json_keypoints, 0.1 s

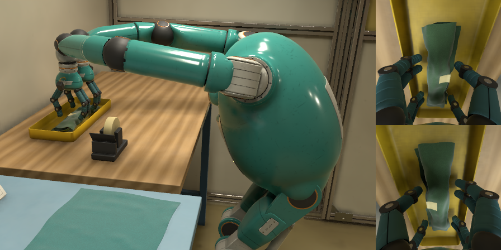R 650 -13 904, 0 1 -100, -100 -4 0, 62, tips 0 -40 146, 12 39 147, -12 39 147. L 647 90 904, 1 1 -100, 100 3 1, 62, tips 0 40 145, 12 -39 147, -12 -40 146. Base. Camera 29 1275 1364, 16 -92 -36, -98 -19 3
{"right": {"points": [649.6, -13.6, 1023.5, 690.9, -11.3, 903.6, 608.6, -14.4, 903.5], "thumb": [0.0, -40.0, 145.6], "index": [11.5, 39.4, 146.8], "middle": [-11.5, 39.4, 146.6]}, "left": {"points": [645.6, 89.3, 1023.7, 688.1, 91.3, 904.2, 605.9, 88.7, 903.2], "thumb": [0.0, 40.1, 145.4], "index": [11.5, -38.8, 146.8], "middle": [-11.5, -39.7, 146.5]}, "base": [0.0, 0.0, 0.000]}

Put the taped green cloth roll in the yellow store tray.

{"right": {"points": [648.7, -13.3, 1053.5, 689.9, -11.0, 933.6, 607.7, -14.1, 933.5], "thumb": [0.0, -39.9, 145.7], "index": [11.5, 40.2, 146.8], "middle": [-11.5, 39.8, 146.4]}, "left": {"points": [645.7, 89.1, 1052.7, 687.9, 91.3, 933.1, 606.1, 88.8, 932.2], "thumb": [0.0, 40.0, 145.5], "index": [11.5, -38.4, 146.7], "middle": [-11.5, -40.0, 146.5]}, "base": [-0.2, -0.2, 0.000]}
